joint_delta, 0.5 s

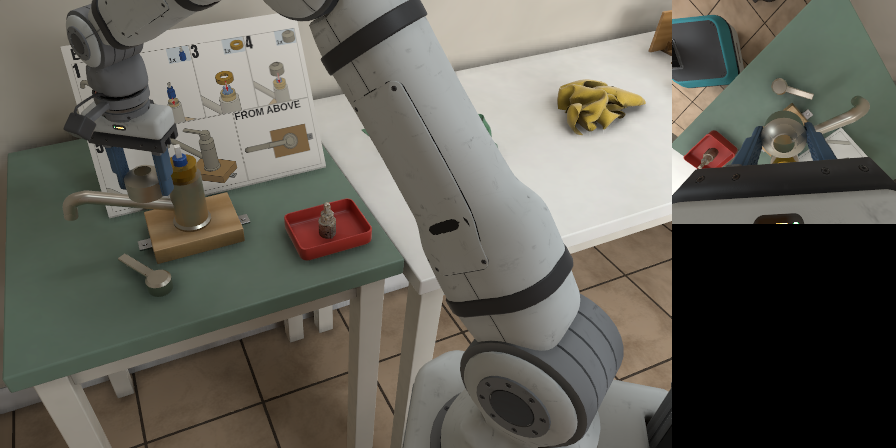R joints 25 33 88 0 59 65, 594 -244 176, 0 0 -100, 100 0 0, 55. Torso joints 495. Base. Camera 162 355 687, 18 -74 -65, -97 -24 0

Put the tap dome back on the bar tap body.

R574533387498581253488 B500500500
